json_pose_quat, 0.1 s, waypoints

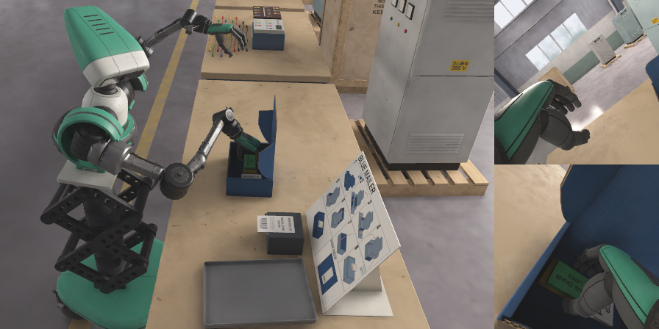R 568 46 39, 0 2 -100, 100 -2 0, 57, tips 15 11 125, 21 83 126, 4 83 125, -13 83 122, -27 85 109. L 500 329 379, 56 -11 -82, -81 15 -57, 42, tips 15 -18 125, 21 -75 126, 4 -75 125, -12 -76 122, -28 -78 109. Base. Camera 527 -1405 1012, 2 83 -56, 100 0 4
{"right": {"position": [0.568, 0.046, 0.039], "rotation": [0.005, -0.715, -0.699, -0.006], "gripper": 0.057, "thumb": [0.015, 0.011, 0.125], "index": [0.021, 0.083, 0.126], "middle": [0.004, 0.083, 0.125], "ring": [-0.013, 0.083, 0.122], "little": [-0.027, 0.085, 0.109]}, "left": {"position": [0.500, 0.329, 0.379], "rotation": [0.189, -0.611, 0.733, -0.231], "gripper": 0.042, "thumb": [0.015, -0.018, 0.125], "index": [0.021, -0.075, 0.126], "middle": [0.004, -0.075, 0.125], "ring": [-0.012, -0.076, 0.122], "little": [-0.028, -0.078, 0.109]}, "base": [0.000, 0.000, 0.000]}

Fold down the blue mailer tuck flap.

{"right": {"position": [0.568, 0.047, 0.058], "rotation": [0.002, -0.715, -0.700, -0.005], "thumb": [0.015, 0.010, 0.125], "little": [-0.027, 0.085, 0.110]}, "left": {"rotation": [0.187, -0.610, 0.735, -0.230], "gripper": 0.041, "thumb": [0.015, -0.019, 0.125], "middle": [0.004, -0.077, 0.125]}}
